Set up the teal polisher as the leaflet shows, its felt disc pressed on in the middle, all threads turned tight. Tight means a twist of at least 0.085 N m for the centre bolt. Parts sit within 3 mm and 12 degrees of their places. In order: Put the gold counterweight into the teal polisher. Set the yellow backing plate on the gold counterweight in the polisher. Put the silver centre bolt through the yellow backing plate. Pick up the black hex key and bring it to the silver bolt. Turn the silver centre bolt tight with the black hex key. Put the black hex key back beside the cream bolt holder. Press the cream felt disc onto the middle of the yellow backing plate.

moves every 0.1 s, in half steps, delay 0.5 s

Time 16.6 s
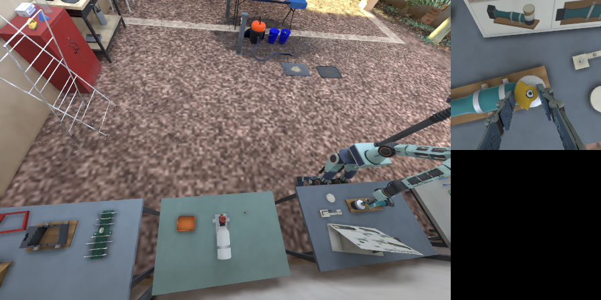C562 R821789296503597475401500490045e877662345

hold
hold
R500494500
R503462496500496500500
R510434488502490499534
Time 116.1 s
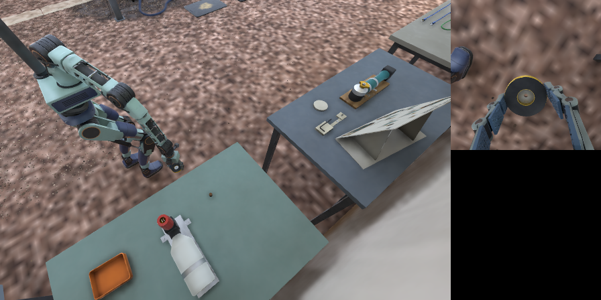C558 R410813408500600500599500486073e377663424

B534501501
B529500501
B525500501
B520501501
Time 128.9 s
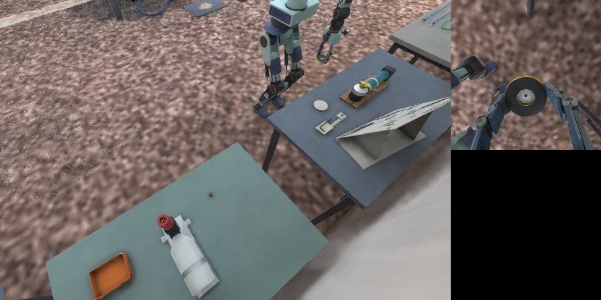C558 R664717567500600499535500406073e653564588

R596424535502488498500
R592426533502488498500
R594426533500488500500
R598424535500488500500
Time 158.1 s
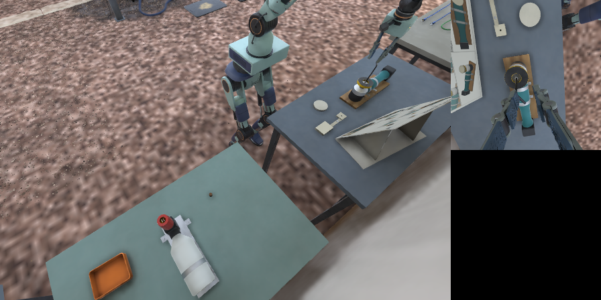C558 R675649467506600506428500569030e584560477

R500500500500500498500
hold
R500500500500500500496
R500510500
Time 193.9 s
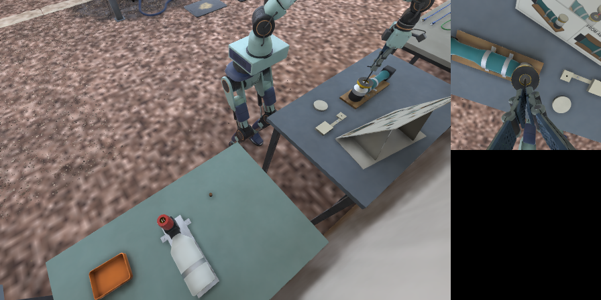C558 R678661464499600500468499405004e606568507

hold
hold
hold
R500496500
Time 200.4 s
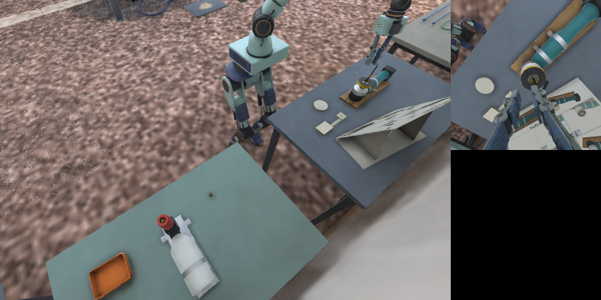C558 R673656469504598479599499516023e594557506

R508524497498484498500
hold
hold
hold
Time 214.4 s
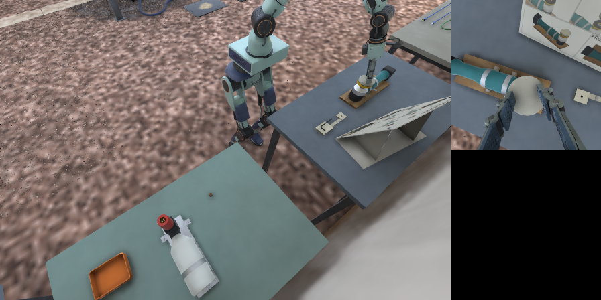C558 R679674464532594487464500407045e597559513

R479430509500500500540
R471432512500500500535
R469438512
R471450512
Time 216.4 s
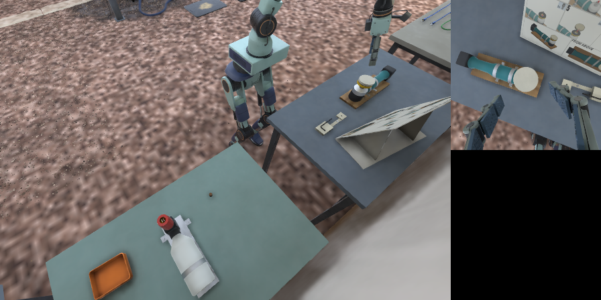C558 R670649467532594488464500407090e578548516

done
